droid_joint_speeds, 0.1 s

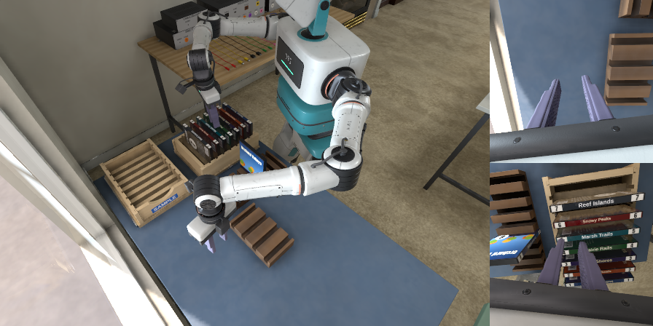R joints 97 11 -87 86 -78 97 68, 427 0 990, -10 -1 -100, 13 -99 0, 25. L joints 99 55 -104 69 -83 86 -46, 538 440 928, 0 0 -100, -85 -52 0, 38. Torso joints 354. Base. Camera 565 794 1693, -20 -61 -77, -95 32 -1

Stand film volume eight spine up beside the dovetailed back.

[-0.06, -0.05, 0.03, -0.13, 0.26, 0.02, 0.63, 0.81, 0.00, 0.00, 0.00, 0.01, 0.00, 0.00, 0.01, 0.70, 0.000, 0.000, 0.000, 0.00]
